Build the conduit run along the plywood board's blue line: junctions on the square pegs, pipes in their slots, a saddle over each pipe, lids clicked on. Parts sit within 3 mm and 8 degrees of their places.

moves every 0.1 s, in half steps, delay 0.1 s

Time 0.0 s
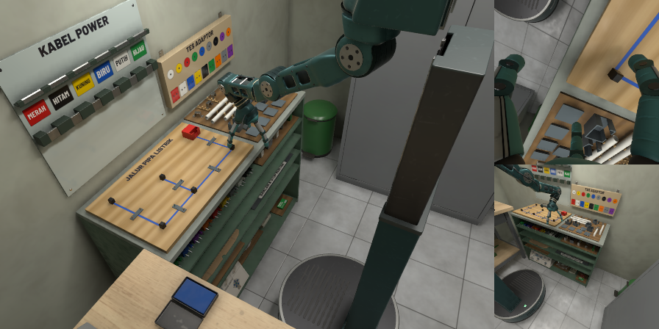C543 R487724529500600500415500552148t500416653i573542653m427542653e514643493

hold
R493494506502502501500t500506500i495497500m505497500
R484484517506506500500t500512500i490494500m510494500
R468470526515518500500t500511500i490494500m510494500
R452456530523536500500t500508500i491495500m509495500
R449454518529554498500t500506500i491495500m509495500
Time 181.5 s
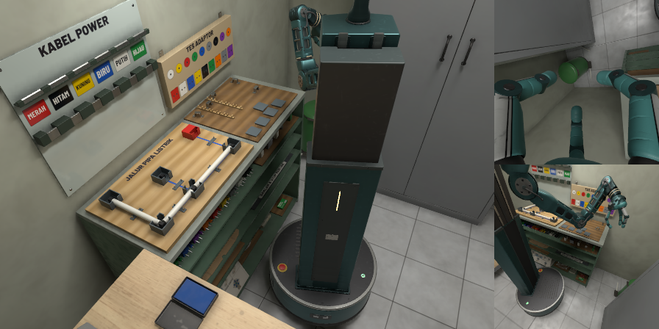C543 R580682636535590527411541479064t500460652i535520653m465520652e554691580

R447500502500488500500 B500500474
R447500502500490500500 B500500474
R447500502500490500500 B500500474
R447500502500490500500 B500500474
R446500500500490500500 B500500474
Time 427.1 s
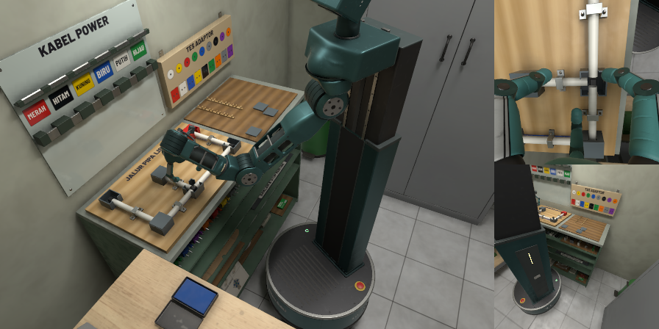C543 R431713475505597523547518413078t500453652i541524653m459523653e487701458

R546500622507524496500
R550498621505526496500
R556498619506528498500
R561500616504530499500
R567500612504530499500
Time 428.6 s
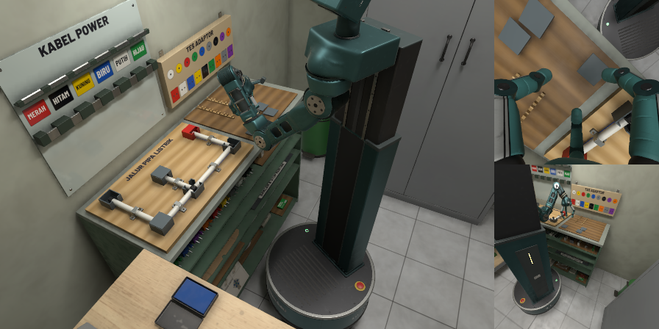C543 R490713565517598511466517407078t500453652i541524653m459523653e507708509

R591510597495522518500
R577522591493516521500
R564538582493510519500
R541548559493504512500
R521546531496500507500
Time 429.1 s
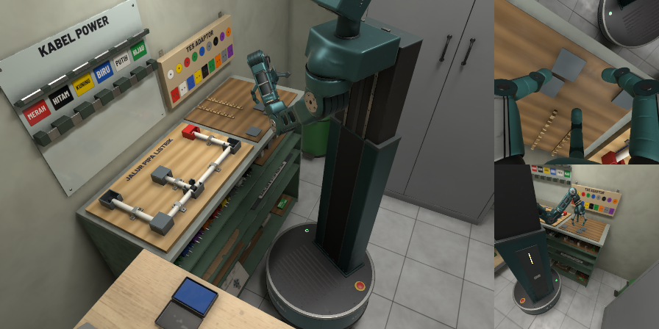C543 R511720589502600502450503413078t500453652i541524653m459523653e522704525

R505532511497500503500
R501514502
hold
hold
R498512501502498499500
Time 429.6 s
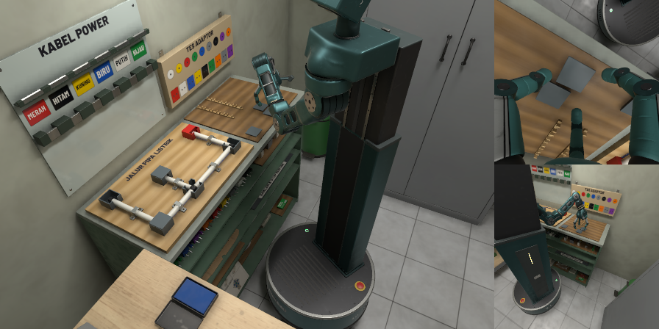C543 R512725591500600499450500413078t500453652i541524653m459523653e525705526

R498526501
R498540499
R499544498
R500538500
R500526500
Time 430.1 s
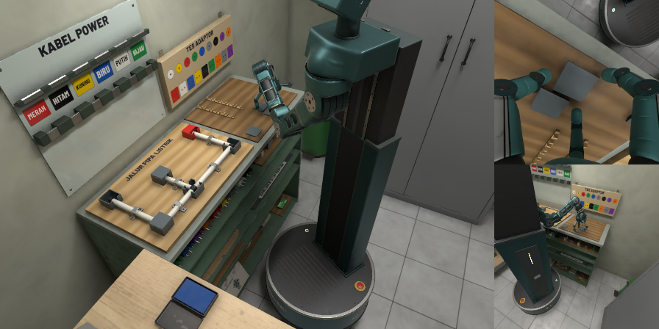C543 R512734591500600500451500413078t500453652i541524653m459523653e526707523

R500512500
R500504500
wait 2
Rt500503500i497499500m503499500
Rt500508500i493496500m507496500
Rt500512500i489494500m511494500
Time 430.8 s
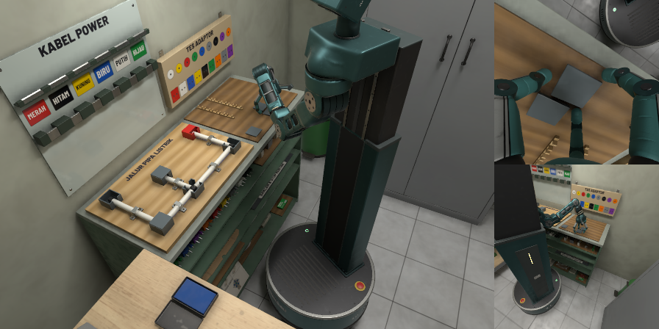C543 R512736591500600500451500413077t500453652i541524653m460523653e527709522

Rt500502499i497498499m503498499
Rt500504499i494496498m506496498
Rt500506498i489494497m511494497
Rt500509498i487493496m513493496
hold
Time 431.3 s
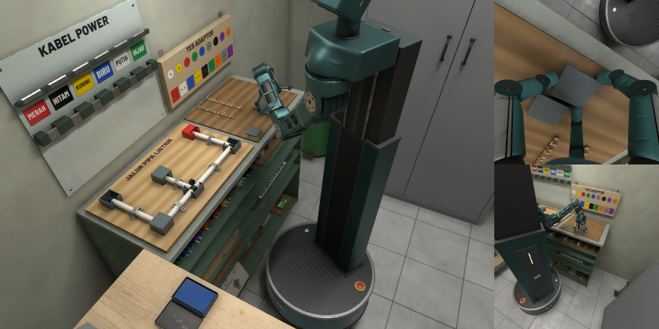C543 R512736591500600500451500413061t500463652i535520652m466520652e527709522

Rt500506499
Ri488493497m512493497
hold
hold
R499480498502498499500
R498458494
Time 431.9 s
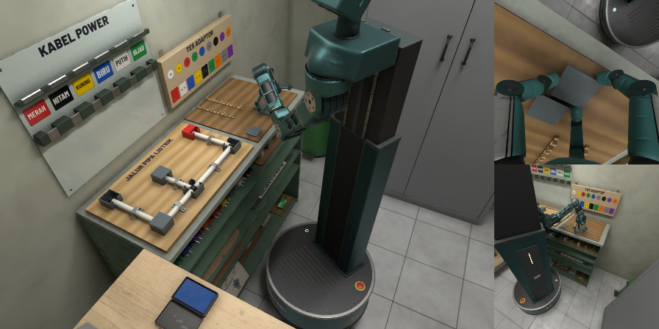C543 R512736591500600500451500413059t500464652i534520652m466519652e527709522

R487436477506494498500
R473426454509486495500
R453434428511476495500
R437448409509470493500
R428464398507466494500
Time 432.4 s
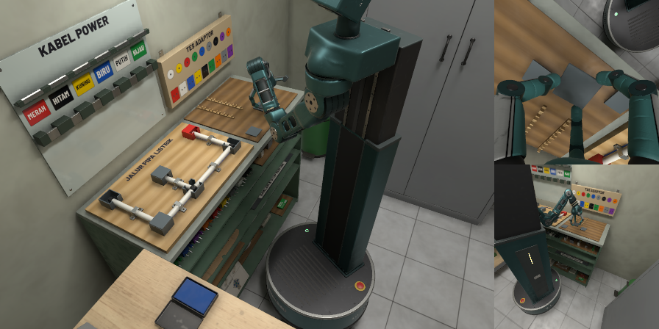C543 R505720580502600508463509408057t500468651i534520652m467519652e522709519

R422476397505462496500
R420486398504460499500
R418492398504458499500
R419496396502456499500
R421498395502454501500
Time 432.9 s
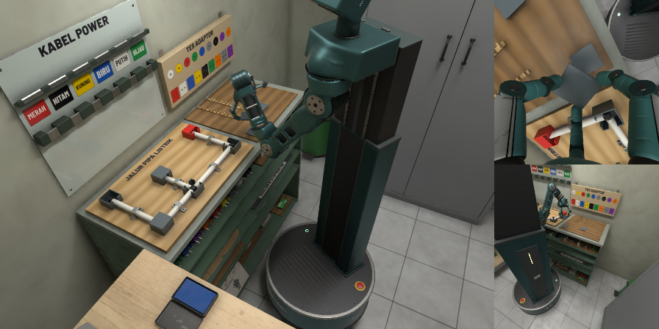C543 R484714553501599515498515401056t500469651i534520652m467519652e513714504

R424500392502454501500
R426500392501454502500
R430500391499454502500
R434500390498456501500
R438500389498456501500
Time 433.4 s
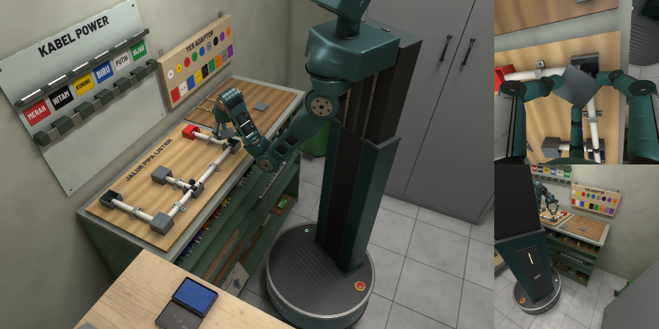C543 R464714524493599516539517409056t500469651i534520652m467519652e508716488

R441500386496456499500
R444502383496456499500
R446502382493458498500
R446504382493460496500
R447506384492462494500
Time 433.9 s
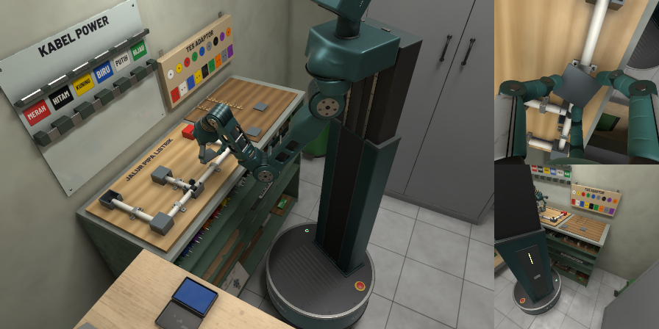C543 R449715493491599509571513431056t500469651i534520652m467519652e503716475

R450514396492466492500
R453522411494472493500
R464530439494482493500
R478532467496490495500
R490522488
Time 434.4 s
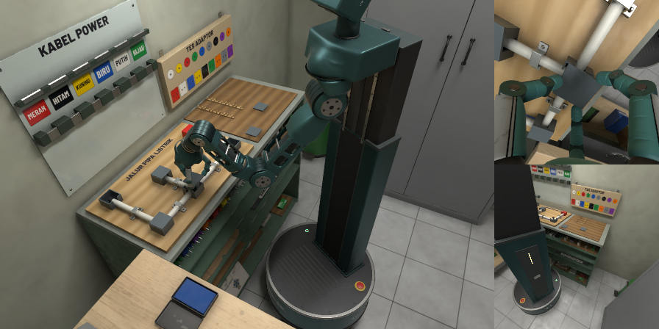C543 R438720469497600503587504451056t500469651i534520652m467519652e499713465

hold
R501500502498500501500
hold
hold
hold
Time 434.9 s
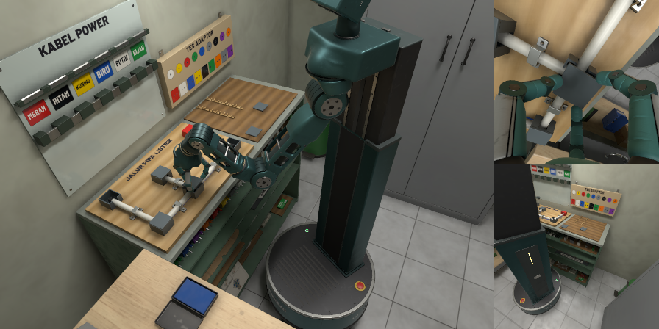C543 R437722469497600502588503452056t500469651i534520652m467519652e500713465

R496500501501500502500
R495502504499502504500
R497504503
R498506501
R500508500
R500510500
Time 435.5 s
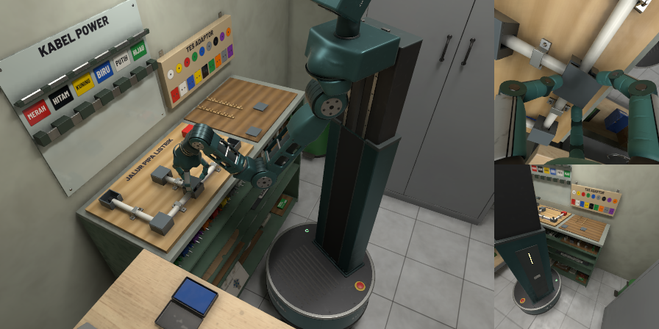C543 R436723469495600501587505451056t500469651i534520652m467519652e500713465

R500512500
R500512500
R500512500
R500508500
hold
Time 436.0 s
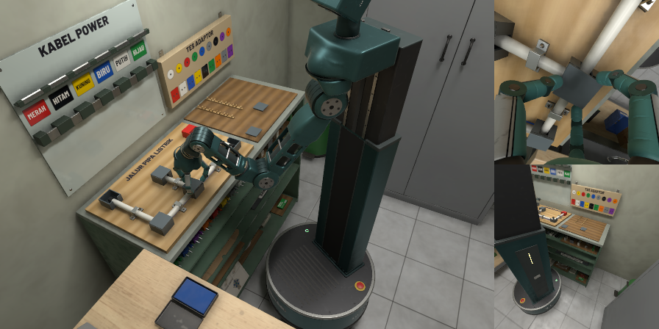C543 R436726469495600501587505451056t500470650i534520652m467519652e502715465

hold
Rm511493497
R500504500t500496500i493496498m507496498
Rt500491502i499500500m501500500
Rt500488502i503502500m496502500
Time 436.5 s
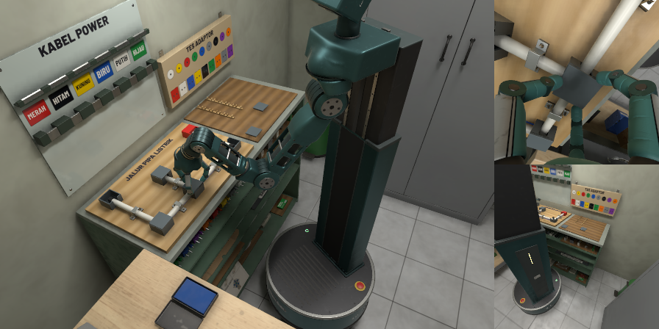C543 R437726469495600501587505451056t500469650i534520652m466519652e502715465

R498500501t500489502i504502501m496502501
R500494500t500495501m496502501
R502482499498498494500m498501500
R502472499497498490500
R500478500
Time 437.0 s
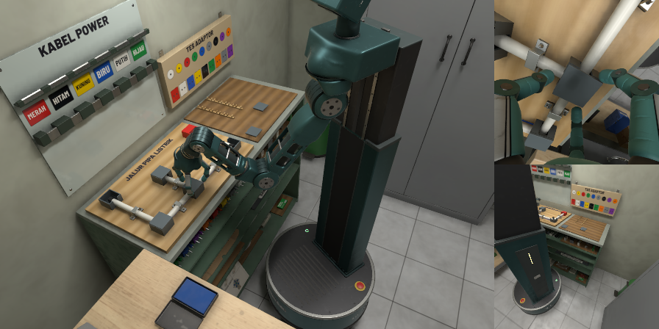C543 R437725469497600501587503451071t500456653i538522653m462522653e501714465

hold
hold
R502500499499502498500t500503500i497498500m502499500
Rt500509500i492495500m507496500
R500502500t500513500i489494500m510494500
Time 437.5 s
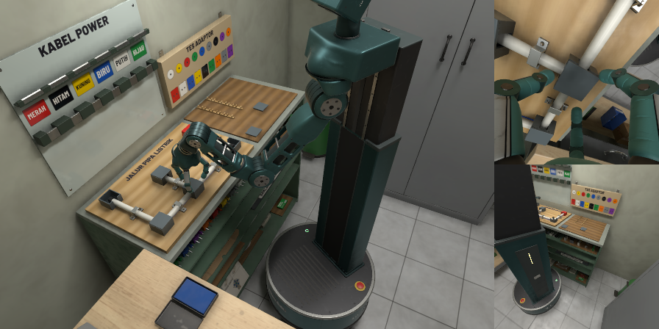C543 R437722469500600500587500451071t500457653i538522653m462522652e498712465

Rt500513500i489493500m510494500
R500502500t500506500i495497500m509495500
R502502499t500504499i496497499m504498500
R502504499t500503499i497498499
R500504500t500506498i493496497m504497498
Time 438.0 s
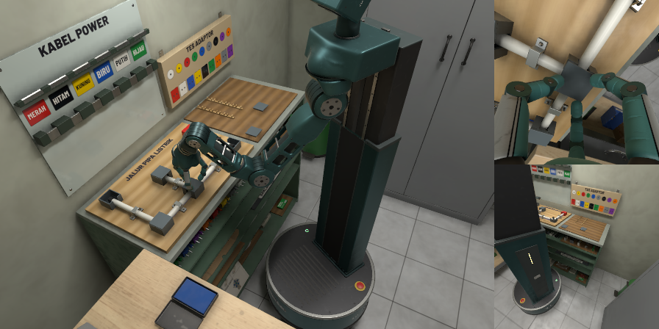C543 R437723469500600500587500451042t500472653i526515653m475515652e498712465

R500504500t500501500i498499500m502499500
R500506500t500498501i501501501
R500514500
R500522500
R502530499
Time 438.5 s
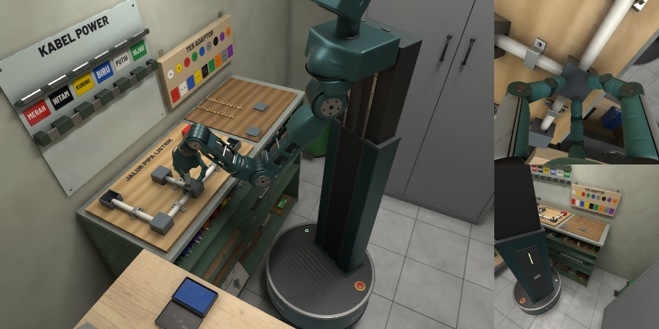C543 R437724469500600500587500451037t500474652i523513652m477514652e499713465

R500538500
R500538500
R500536500
R500524500t500501500i499499500m502499500
R500514500t500505498i494497498m507496498
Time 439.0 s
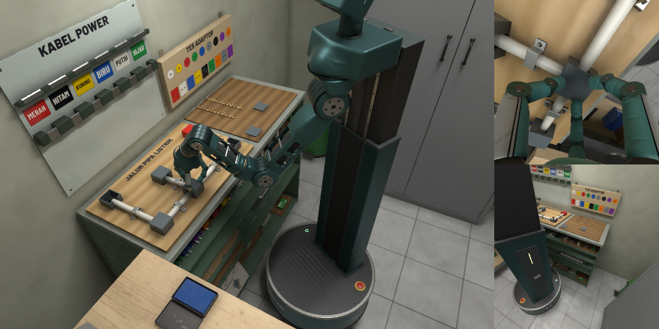C543 R437725469498600500587502451037t500473652i523513651m476514651e500713466

R500508500t500509497i489494496m511494496
R500506500m510494496
Rt500496502i506503503m494503503
Rt500491503
R504502499t500490504
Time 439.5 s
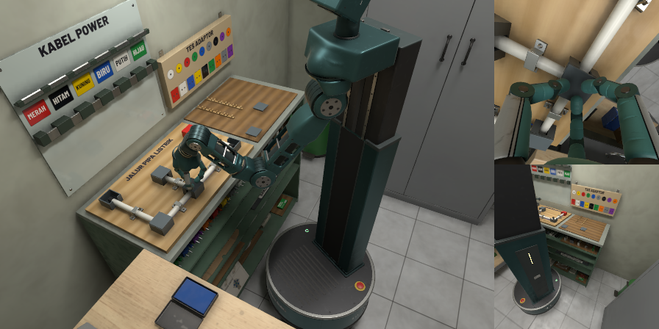C543 R437725469500600500587500451021t500480650i516509649m484509649e500713466

R500504500t500492503i505503502m494503502
Rt500493503i504502502m495503502
R498502501500500500500
Ri504502501m496502501
Ri503502501m497502501
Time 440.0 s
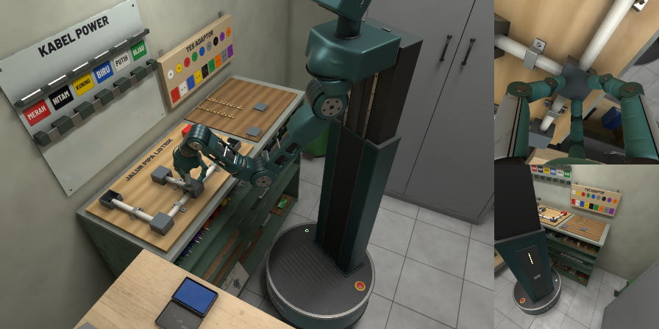C543 R437724469500600500587500451038t500472653i523513652m477514653e499713465

Rt500500499
Rt500502499
R498498501t500499499i506503501m494503501
R501480504501500502500t500493499i512507500m488507500
R507462517501502504500t500488499i515509499m485508499
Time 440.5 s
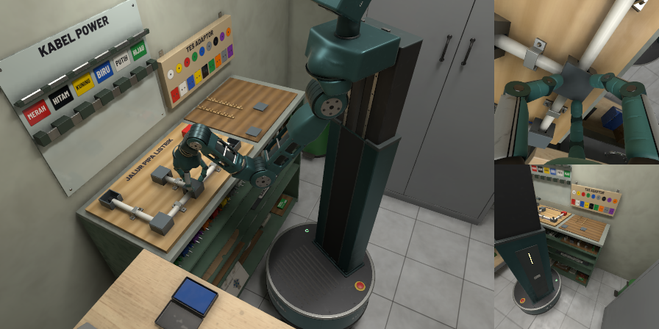C543 R437724469500600500587500451043t500470653i525515653m474515653e499713465

R519454547504506507500t500486499i513507499m488507499
R532458578504514507500t500490500i507504500
R540476605506522507500
R540492622505528503500
R539500626504530501500
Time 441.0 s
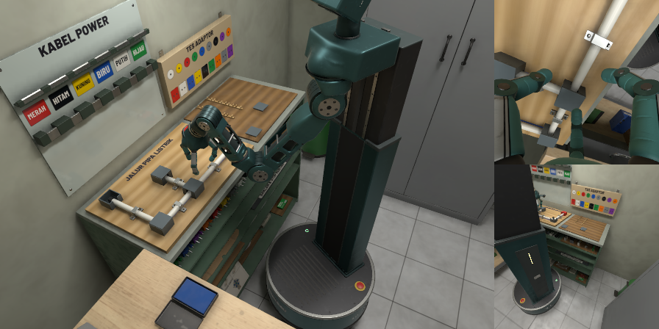C543 R444715488494600504580507441078t500453652i541524653m459524652e498712472

R541500624504534499500
R545502623503536497500
R548502621503536495500
R554500620503536495500
R556498619501536496500
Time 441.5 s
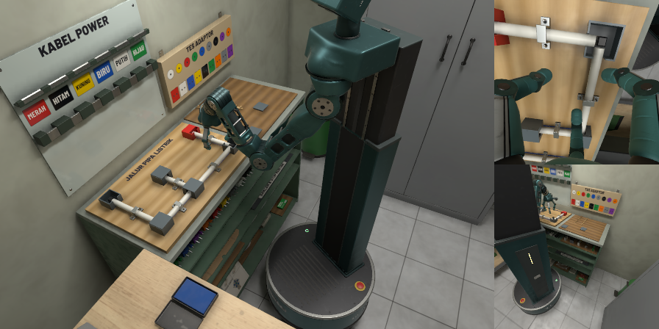C543 R456715521498600507558507419078t500453653i541524653m459524652e502713487

R560498618501536496500
R561498616499536496500
R563498615499534498500
R565496613501532498500
R567496612501530498500
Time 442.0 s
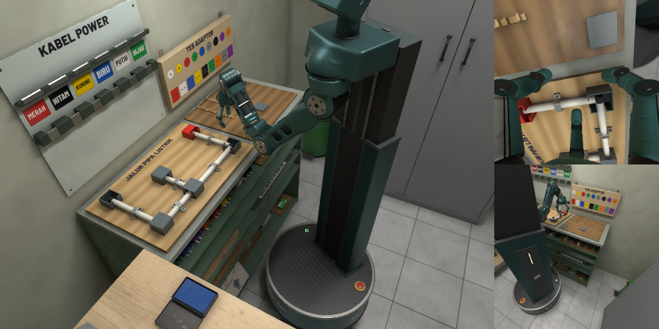C543 R472715552503600506529504404078t500453653i541524653m459524652e506710504

R567496612502528499500
R567498612501526502500
R565500615501524504500
R563506615501522504500
R560514610501518504500
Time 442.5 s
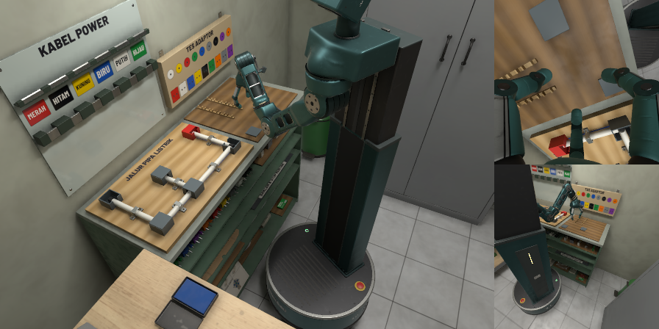C543 R490714583503600504504504400078t500453653i541524653m459524652e514703521

R551530600499514504500
R539542580497508505500
R522548550497504503500
R508540523497502503500
R500524506
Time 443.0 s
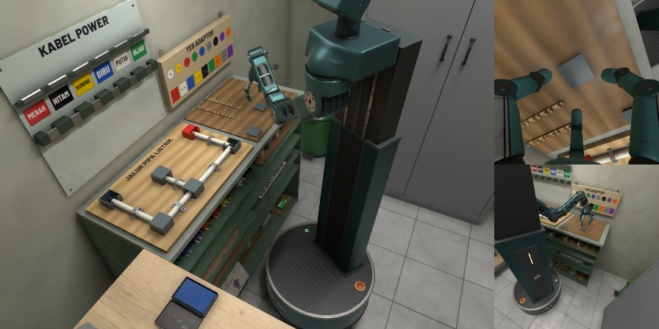C543 R501724604501600500495500400078t500453653i541524653m459524652e522697532

hold
hold
hold
R499512498
R501526498
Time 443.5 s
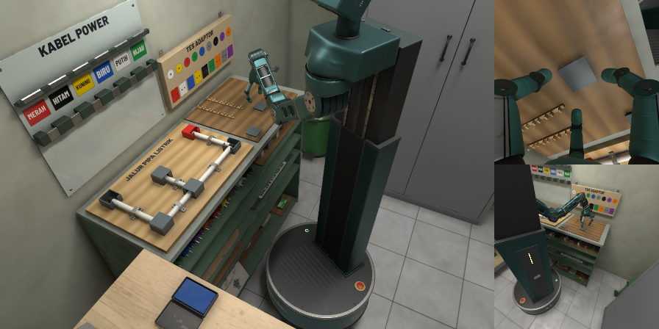C543 R500725604500600500494500400078t500453653i541524653m459524652e523697532

R501538498
R501542498
R499538498
R500528500
hold
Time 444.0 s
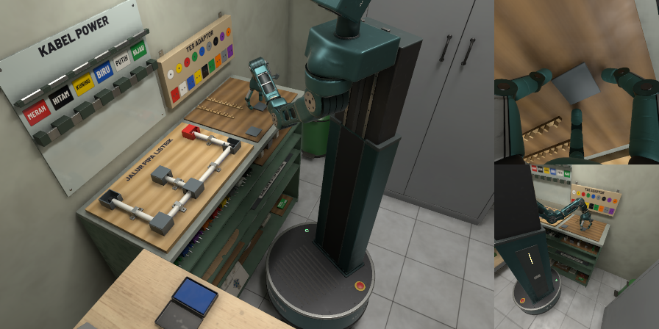C543 R501735604500600500495500400078t500453653i541524653m459524652e524701529

R500504500
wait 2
Rt500503500i498499500m502499500
Rt500508500i493496500m507496500
Rt500512500i490494500m510494500
Rt500501500i497498500m503498500
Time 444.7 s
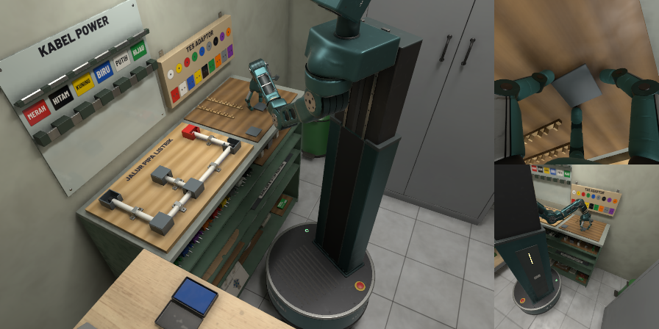C543 R501736604500600500495500400069t500458653i537521653m463522652e524701529

Rt500504499i495497499m505497499
Rt500508498i492495498m510494498
Rt500511497i488493496m512493497
Ri490494497
Ri491495497
